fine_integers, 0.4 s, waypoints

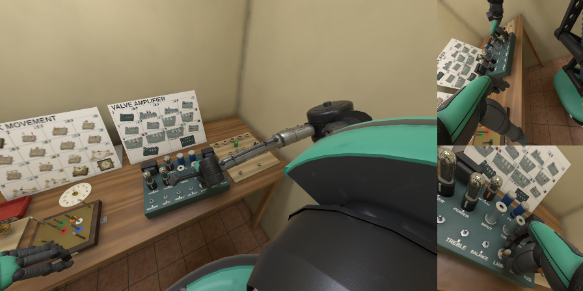R 377 -201 85, 0 0 -100, 95 -32 0, 17, tips 15 31 125, 24 63 125, 7 62 125, -10 40 65, -22 40 59. L 316 243 163, 0 0 -100, -26 97 0, 96, tips 15 12 123, 21 -106 124, 4 -106 125, -13 -107 122, -28 -104 102. Base. Head -37 42. Camera 74 -50 588, 58 -45 -68, -60 -80 1
37668,-20113,8466,25474,18337,-30,1699,1514,3058,12456,2364,6271,12547,653,6244,12521,-1002,4046,6520,-2177,3981,5865,31578,24269,16267,4081,-31136,35,9600,1507,1201,12308,2108,-10567,12423,400,-10620,12530,-1252,-10690,12154,-2813,-10438,10222,0,0,0,-6449,7326

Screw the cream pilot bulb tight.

37548,-20135,8509,16348,26873,-2,1723,1526,3054,12458,2364,6208,12547,654,6236,12523,-1003,4047,6596,-2078,3879,5955,31581,24265,16268,4083,-31138,23,9600,1507,1201,12308,2108,-10566,12423,400,-10620,12530,-1252,-10690,12154,-2813,-10438,10222,-6,0,0,-6447,7323
